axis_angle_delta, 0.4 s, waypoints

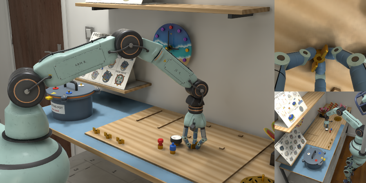R 555 -311 24, 0 -1 -100, 5 100 -1, 13, tips 0 -16 146, 12 7 146, -12 7 146. Base. Camera -560 -1015 658, 70 65 -29, 68 -74 0

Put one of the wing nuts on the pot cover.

position: 0.0 0.3 2.2; gripper: 0.0; thumb: 0.0 1.6 -0.8; index: -1.9 -1.1 -1.2; middle: 2.0 -1.2 -1.3
base: 0.0 0.0 0.0
